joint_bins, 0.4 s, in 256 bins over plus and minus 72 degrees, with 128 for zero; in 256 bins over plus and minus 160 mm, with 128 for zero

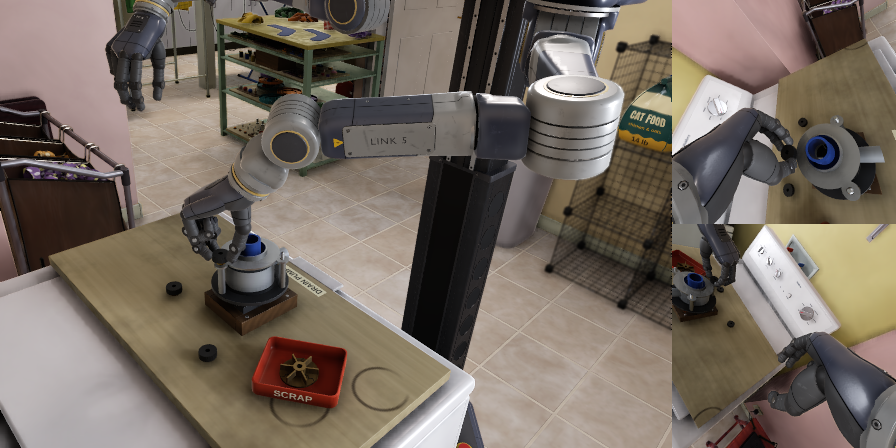R joints 80 93 -82 99 101 -61 -10, 484 -325 273, 0 0 -100, 88 47 0, 46, tips 15 17 124, 23 77 125, 6 77 125, -10 40 66, -22 39 59. L joints 24 84 -97 74 98 -46 -22, 556 0 145, 0 0 -100, -41 91 0, 17, tips 16 -30 124, 24 -63 125, 6 -63 124, -10 -43 56, -22 -42 51. Torso joints 722. Base. Camera 913 550 567, -64 -59 -49, -71 70 7

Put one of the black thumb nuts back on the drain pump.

128 128 128 128 128 128 128 122 128 128 128 128 128 128 128 128 128 128 128 128 128 128 128 107 119 154 82 148 75 37 6 128 128 128 128 128 128 128 128 128 128 128 128 128 128 128 128 128 128 128
